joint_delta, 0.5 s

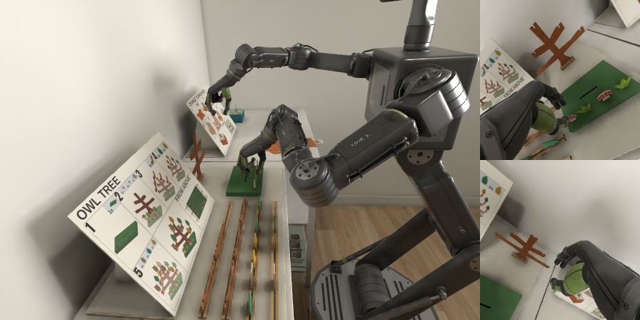R joints 96 27 -86 82 -117 73 -127, 627 -99 265, 5 1 -100, 100 8 5, 29, tips 15 24 124, 24 68 125, 6 68 126, -10 40 66, -21 39 60. L joints 57 24 -70 110 25 -97 71, 485 53 95, 2 5 -100, -100 -4 -2, 21, tips 15 -29 124, 24 -65 125, 6 -64 125, -10 -41 64, -22 -39 57. Torso joints 444. Base. Camera 339 877 554, 20 -87 -44, -98 -19 -7

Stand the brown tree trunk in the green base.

R489284498195498429425497t500502500i499499500m500499500l500501500 L452710568569557647457501t500500500i500500500m499500500r500501501l500500502 B500500500
